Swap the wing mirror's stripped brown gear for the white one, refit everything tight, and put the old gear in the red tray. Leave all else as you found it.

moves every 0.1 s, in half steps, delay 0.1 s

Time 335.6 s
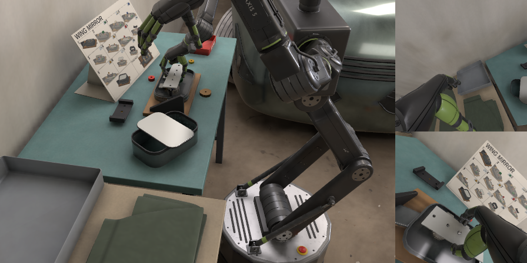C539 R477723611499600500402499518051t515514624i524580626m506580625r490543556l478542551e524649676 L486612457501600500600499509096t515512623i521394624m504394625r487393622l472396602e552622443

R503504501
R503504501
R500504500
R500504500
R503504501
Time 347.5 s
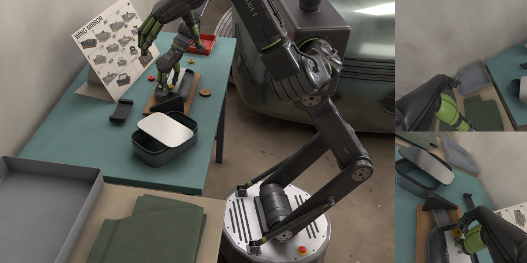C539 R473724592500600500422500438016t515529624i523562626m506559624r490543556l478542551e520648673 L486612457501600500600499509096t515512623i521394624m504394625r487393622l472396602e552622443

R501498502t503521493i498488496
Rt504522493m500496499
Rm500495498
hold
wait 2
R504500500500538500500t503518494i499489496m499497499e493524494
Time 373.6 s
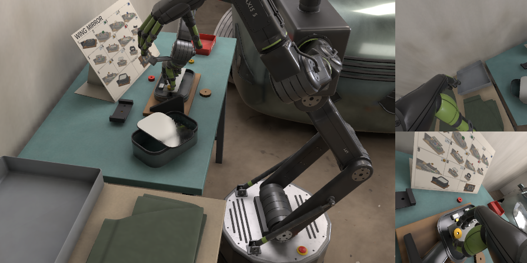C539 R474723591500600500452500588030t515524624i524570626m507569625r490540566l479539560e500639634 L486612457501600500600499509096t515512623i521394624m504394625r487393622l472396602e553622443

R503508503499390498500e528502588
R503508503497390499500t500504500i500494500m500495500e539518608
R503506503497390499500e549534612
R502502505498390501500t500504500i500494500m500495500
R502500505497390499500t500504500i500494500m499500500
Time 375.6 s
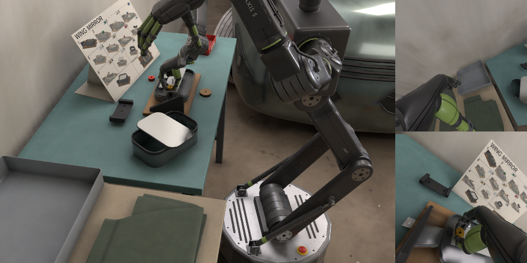C539 R474725591500600500411500545016t515532624i524562625m506565625r490540558l479540553e504645649 L486612457501600500600499509096t515512623i521394624m504394625r487393622l472396602e552622443

R499498503502612499500t502521492m500490496r500501499l500501499e477518427
R499498503500610500500e483490427
R499496503501610502500e488482433
R499496503501612502500r499501499l500501499e493492450
R502498504500612500500
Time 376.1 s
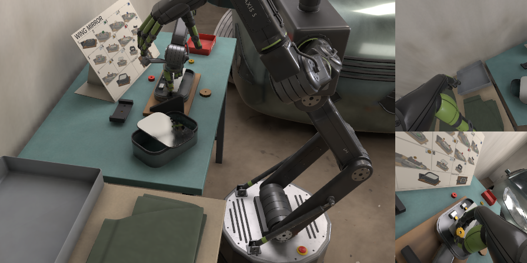C539 R473725591500600500504500600016t514533623i524562625m507566626r490542557l478541552e498647628 L486612457501600500600499509096t515512623i521394624m504394625r487393622l472396602e553622443

R502496504500612500500
R502496504498612501500
R502496504499610503500
R502496504501610502500
R502498504500610500500e507512541
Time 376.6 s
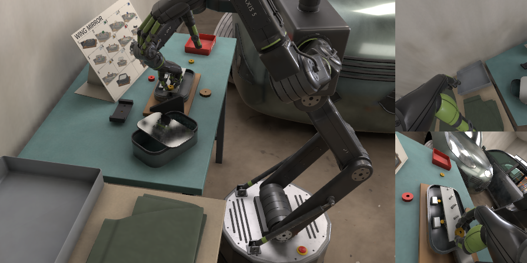C539 R473725591500600500583500555016t514533623i524562625m506566625r490542556l478542551e498653629 L486612458501600500600499509096t515512623i521394624m504394625r487393622l472396602e553622443

R502498504499610503500
R502496504499610503500
R503498503499612503500
R503498503499612503500t502516495i499491497m500490496
R503498503499610503500t501506498i499497499m500496499
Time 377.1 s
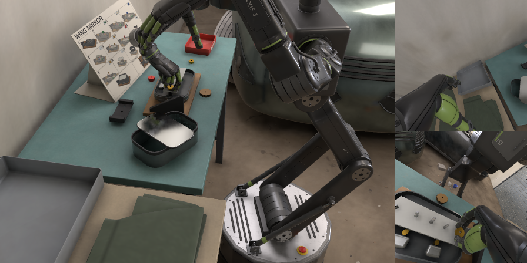C539 R473725592500600501590501456016t515533623i524562625m506566625r490542556l478542551e503655646 L486612457501600500600499509096t515512623i521394624m504394625r487393622l472396602e553622443

R503498503498606501500t500499500i500501500m500501500
R501498502498570501500t500497500i499503500m500503500
R501498502498526501500t500496500i500505500m500505500
Rt500496500
Rm500501500
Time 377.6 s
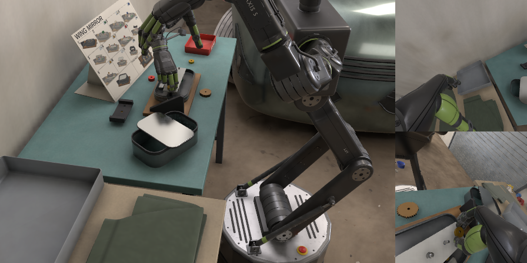C539 R474725592500600500538500407023t515530624i524566626m506569625r490542556l478542551e512654663 L486612458501600500600499509096t515512623i521394624m504394625r487393622l472396602e552622443

hold
Rt500498500i500501500r500498503l500499501
R503498501501480502500m500499500r500498506l501498505
R502498499503436501500t500498501r500498506l500498504
R499498498502402499500t500498501r500500503l501498504
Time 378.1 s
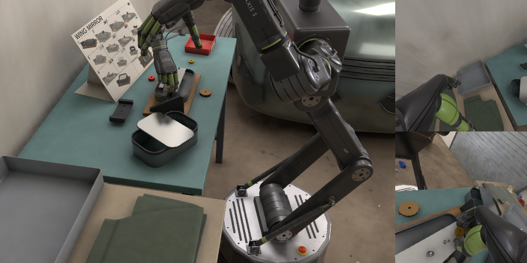C539 R474725592499600500543500410028t515526624i524569626m506570625r490541559l478541552e511654662 L486612458501600500600499509096t515512623i521394624m504394625r487393622l472396602e552622443

R498498496499390498500i499500500r500500502l501498503
R501496497499386498500r500500502l501499503
R502492499502386499500
R503488501502388499500r500500502
R503486501502388499500r500500502l500501501
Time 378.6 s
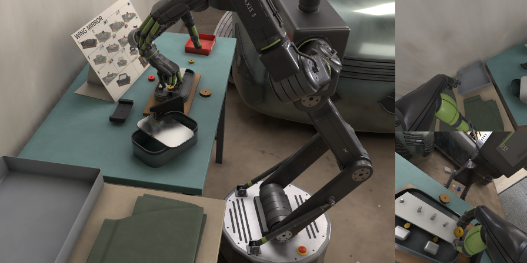C539 R473725591499600500599501486030t515524624i523569626m506570625r490540564l479538558e500656640 L486612457501600500600499509096t515512623i521394624m504394625r487393622l472396602e552622443

R502490499500388500500e488464438 Le500500500
R502494499500388500500l500501501e493454450
R503496501502388499500
R505498502502388499500
R503498503500388500500
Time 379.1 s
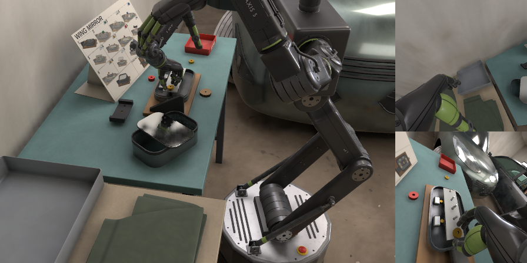C539 R473723591500600500562500578030t515524625i523569626m506570625r490540566l478539559e498648627 L486612457501600500600499509096t515512623i521394624m504394625r487393622l472396602e553622443

R503498503500388500500
R503498503500390500500
R503498503499390498500
R503500503501390497500
R503504503500390500500
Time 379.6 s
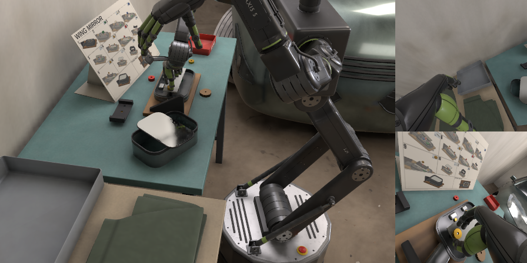C539 R474723591500600500463500593030t515524625i523569626m506570625r490540566l478539559e500640632 L486612457501600500600499509096t515512623i521394624m504394625r487393622l472396602e553622443

R503506503498390501500
R503508503499390498500e531506589
R503506503499390498500t500506500i500495500m500495500e542532610
R504504505497390499500e555536614
R502502505497390499500i500494500m500494500
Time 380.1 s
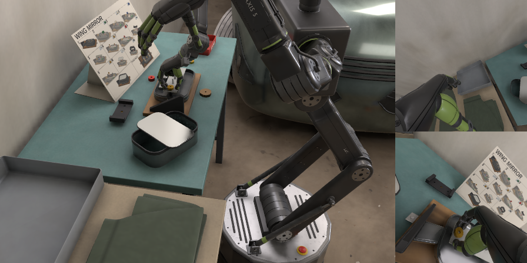C539 R474725591501600501401500515028t515525625i523568626m506569626r490540566l478539559e508639654 L486612457501600500600499509096t515512623i521394624m504394625r487393622l472396602e553622443

R502500505497392499500t500505500i500499500m500500499
R502500504497410499500t500504500m500501500
R501498502498452501500t500505500
Rt500503499i500494499m500497499
R501498502497500499500t501511496i499491498m500492497r500500498l501500498
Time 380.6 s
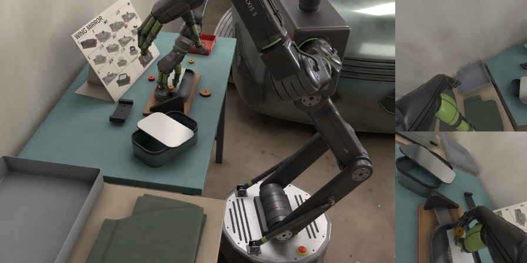C539 R474725592499600502422500437020t515532625i524567626m506567626r490540566l478539559e518637668 L486612458501600500600499509096t515512623i521394624m504394625r487393622l472396602e553622443

Rt502516494i499490497m500489496r500500497
Rl501500497
Rr500500497
Rr500500497l500500498
Rl500500498
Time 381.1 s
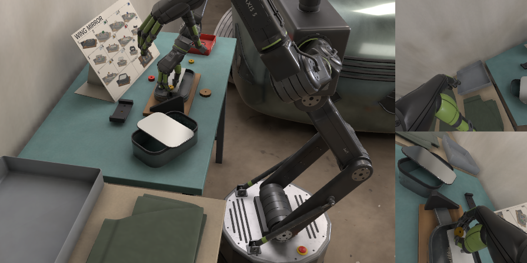C539 R474725592500600500422500437017t515533624i524564625m506565625r490540562l479539556e518637668 L486612457501600500600499509096t515512623i521394624m504394625r487393622l472396602e553622443

R500496500r500500497l500500498
hold
Rt501516495r500501497l500501498
hold
R501496502500504500500
R503498501502536499500r500501498l500501498e491516495
R502498499501578502500
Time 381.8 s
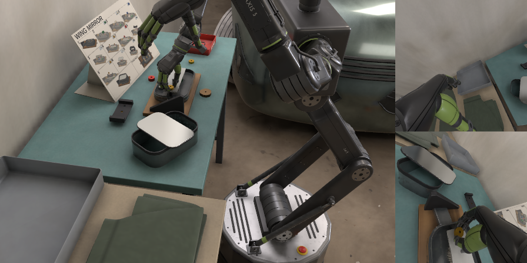C539 R474725592500600501421500438017t515532624i524564625m506565625r490541558l478540553e518637668 L486612457501600500600499509096t515512623i521394624m504394625r487393622l472396602e553622443

R502496499501602502500r500501499e461532456
R499496498501608502500t502519493i498491497m499490496r500502499
R499496498501594502500t503521492i498490497m499489496
R500496500501574502500t503523491i498490497
R500496500501560502500
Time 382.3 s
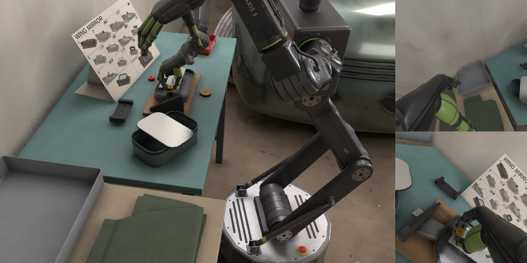C539 R474725591500600500401500517016t514532624i524563625m506564625r490543556l478541551e508644656 L486612457501600500600499509096t515512623i521394624m504394625r487393622l472396602e553622443

R500496500503556501500
R498496501503556501500t504522492m500489495
R498496501500556500500
R498496501500556500500e485508456
R498496501500556500500
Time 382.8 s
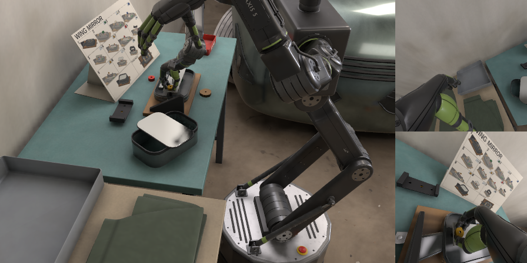C539 R474725591500600501424499565016t514533624i524563625m505564625r490543556l478541551e502648644 L486612457501600500600499509096t515512623i521394624m504394625r487393622l472396602e553622443

R498494501500556500500
R498496501500556500500e490496463
R498496501501556502500e491486460
R498494501501556502500e493482459
R498494501500556500500t506522492e495490469
